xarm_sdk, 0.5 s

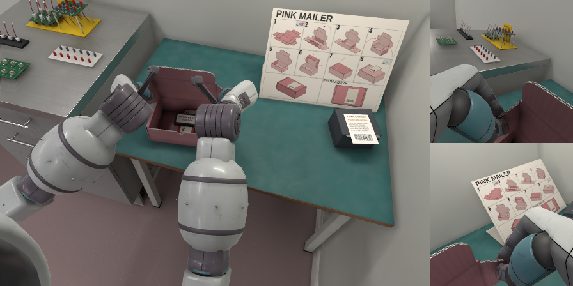R 681 -283 158, 58 42 -70, 65 -76 8, 0, tips 18 50 152, 26 64 155, 9 54 82. L 641 -47 151, 61 -21 -77, -36 -93 -3, 0, tips 22 -51 152, 24 -69 155, 9 -54 81. Base. Camera 103 -372 740, 56 12 -82, 21 -98 0
right.set_servo_cartesian([680.8, -283.1, 157.9, 173.8, -45.6, 44.8])
right.set_gripper_position(0)
right.move_thumb(18.2, 49.9, 151.5)
right.move_index(25.9, 64.4, 155.1)
right.move_middle(8.9, 53.6, 82.1)
left.set_servo_cartesian([641.0, -47.0, 151.0, -178.0, -39.9, -22.2])
left.set_gripper_position(0)
left.move_thumb(21.8, -51.0, 152.0)
left.move_index(24.5, -68.7, 154.9)
left.move_middle(8.8, -54.4, 80.5)
base.move(0.0, 0.0, 0.0)

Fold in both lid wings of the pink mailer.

right.set_servo_cartesian([670.6, -269.1, 152.7, 176.0, -43.2, 39.3])
right.move_thumb(27.0, 75.7, 140.6)
right.move_index(30.4, 34.5, 140.9)
right.move_middle(8.9, 55.7, 78.6)
left.set_servo_cartesian([640.9, -54.4, 151.6, -178.2, -40.0, -22.6])
left.set_gripper_position(3)
left.move_thumb(24.9, -76.6, 141.2)
left.move_index(30.6, -39.9, 141.3)
left.move_middle(8.8, -56.3, 78.8)
base.move(-0.1, 0.0, 0.0)
